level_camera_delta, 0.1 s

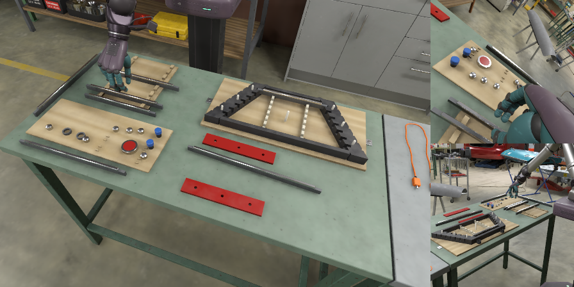R -262 568 701, 3 100 9, -32 9 -94, 17, tips 15 31 125, 24 63 125, 7 63 125, -10 40 66, -21 39 60. Base. Camera 1525, 3 77 63, 100 -4 0

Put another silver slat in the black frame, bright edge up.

R465524500501500500499t500500500i500500499m500500500r500500500l500500499 B500500500
